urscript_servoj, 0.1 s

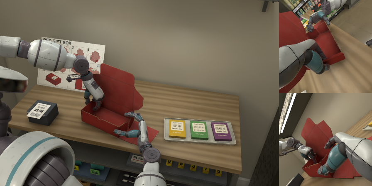R joints 35 35 -20 104 124 -28 -9, 685 -96 69, 4 100 -6, 97 -2 25, 91, tips 21 0 153, 30 104 155, 12 118 154. L joints 129 39 -119 94 115 -50 -43, 726 128 55, -2 24 -97, -8 97 24, 3, tips 24 -41 153, 24 -74 153, 9 -56 78. Torso joints 441. Base. Camera -255 -677 1057, 72 38 -59, 48 -88 2
servoj([0.6096, 0.6130, -0.3453, 1.8111, 2.1707, -0.4855, -0.1560]) # right
rq_move(60) # right
set_thumb([0.021, 0.000, 0.153]) # right
set_index([0.030, 0.104, 0.155]) # right
set_middle([0.012, 0.118, 0.154]) # right
servoj([2.2513, 0.6806, -2.0794, 1.6429, 2.0105, -0.8702, -0.7456]) # left
rq_move(248) # left
set_thumb([0.024, -0.041, 0.153]) # left
set_index([0.024, -0.074, 0.153]) # left
set_middle([0.009, -0.056, 0.078]) # left
set_torso([0.441])
set_base([0.000, 0.000, 0.0000])

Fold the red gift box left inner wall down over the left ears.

servoj([0.6170, 0.6307, -0.3699, 1.8056, 2.1684, -0.4698, -0.1108]) # right
rq_move(67) # right
set_middle([0.005, 0.113, 0.154]) # right
servoj([2.1747, 0.7691, -1.9938, 1.6449, 2.1168, -0.8133, -0.8943]) # left
rq_move(255) # left
set_thumb([0.025, -0.047, 0.152]) # left
set_index([0.024, -0.070, 0.152]) # left
set_middle([0.009, -0.056, 0.079]) # left
set_base([0.000, 0.000, 0.0003])
